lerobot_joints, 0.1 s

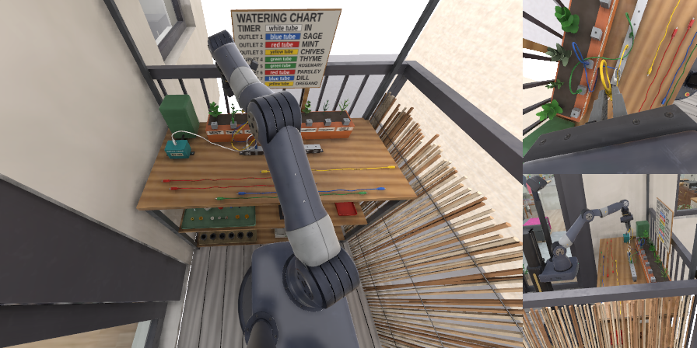R joints -23 56 24 -14 97 76, 663 198 278, 14 -20 -97, -82 -57 0, 12. Torso joints 530. Base. Camera 14 151 697, 58 -3 -81, -4 -100 0
{"j1.pos": -22.8, "j2.pos": 56.0, "j3.pos": 23.7, "j4.pos": -13.6, "j5.pos": 97.1, "j6.pos": 76.1, "grip.pos": 11, "t1.pos": 530.0, "forward.pos": 0.0, "left.pos": 0.0, "turn_left.pos": 0.0}

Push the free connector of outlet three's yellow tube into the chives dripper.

{"j1.pos": -19.0, "j2.pos": 54.8, "j3.pos": 26.2, "j4.pos": -21.2, "j5.pos": 90.9, "j6.pos": 68.5, "grip.pos": 0, "t1.pos": 530.0, "forward.pos": 0.0, "left.pos": 0.0, "turn_left.pos": 0.0}
